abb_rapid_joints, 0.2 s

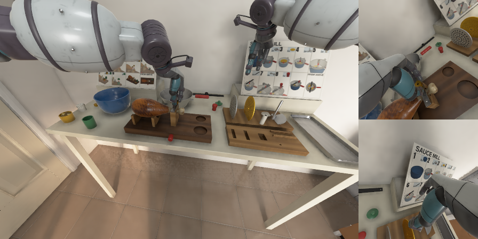R joints 147 45 -94 82 65 -100 81, 888 -368 243, -1 -1 -100, 64 -77 0, 59, tips 21 4 153, 21 112 155, 9 54 93. L joints 150 37 -103 111 76 -66 62, 752 16 142, 0 1 -100, -96 29 1, 17, tips 22 -40 152, 34 -77 154, 8 -78 154. Torso joints 279. Base. Head 0 36. Camera 265 0 393, 80 0 -59, 0 -100 0
T_ROB_R: MoveAbsJ [146.5,45.3,-93.6,82.1,65.0,-99.5,80.5], vmax, fine, tool0;
T_ROB_R: g_MoveTo 58.8;
T_ROB_R: Set_thumb [21.5,3.7,153.4];
T_ROB_R: Set_index [20.9,111.7,154.6];
T_ROB_R: Set_middle [8.8,54.0,93.2];
T_ROB_L: MoveAbsJ [149.7,37.0,-102.6,110.7,75.7,-66.2,62.2], vmax, fine, tool0;
T_ROB_L: g_MoveTo 16.8;
T_ROB_L: Set_thumb [22.4,-40.3,152.4];
T_ROB_L: Set_index [33.9,-77.5,154.2];
T_ROB_L: Set_middle [8.3,-77.6,153.6];
Set_torso [279.0];
Set_base [0.0,0.0,0.0];
Set_head [0.0,36.5];

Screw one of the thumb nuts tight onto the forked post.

T_ROB_R: g_MoveTo 58.6;
T_ROB_R: Set_thumb [21.5,4.0,153.4];
T_ROB_R: Set_index [21.0,111.9,154.6];
T_ROB_R: Set_middle [8.8,53.9,92.5];
T_ROB_L: MoveAbsJ [146.5,40.5,-99.9,108.2,85.4,-56.7,35.2], vmax, fine, tool0;
T_ROB_L: g_MoveTo 1.7;
T_ROB_L: Set_thumb [22.2,-48.4,150.1];
T_ROB_L: Set_index [33.1,-72.7,153.0];
T_ROB_L: Set_middle [8.2,-72.8,151.8];
Set_base [0.1,0.0,0.0];
